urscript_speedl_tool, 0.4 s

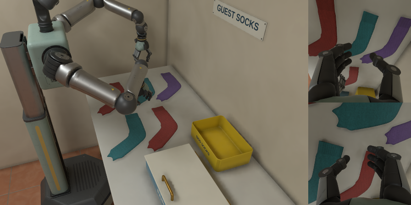R -74 914 1303, 9 94 34, 72 -30 63, 44, tips 0 -34 145, 23 28 146, 0 28 146, -23 28 146. L -83 797 1599, 0 100 0, 89 0 45, 45, tips 0 35 145, 23 -28 147, 0 -28 147, -23 -28 147. Base. Camera 1017, 0 58 81, 100 1 0

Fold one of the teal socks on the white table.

speedl(in_tool([0.094, 0.006, 0.043, 0.23, -0.14, -0.11]), a=5) # right
rq_move(179) # right
set_thumb([0.000, 0.010, -0.001]) # right
set_index([0.000, 0.000, 0.000]) # right
set_middle([0.000, 0.000, 0.000]) # right
set_ring([0.000, 0.000, 0.000]) # right
speedl(in_tool([0.081, 0.046, 0.128, 0.02, 0.00, -1.25]), a=5) # left
rq_move(177) # left
set_thumb([0.000, -0.010, -0.001]) # left
set_index([0.000, 0.001, 0.000]) # left
set_middle([0.000, 0.001, 0.000]) # left
set_ring([0.000, 0.001, 0.000]) # left
set_base([0.000, 0.000, 0.000])
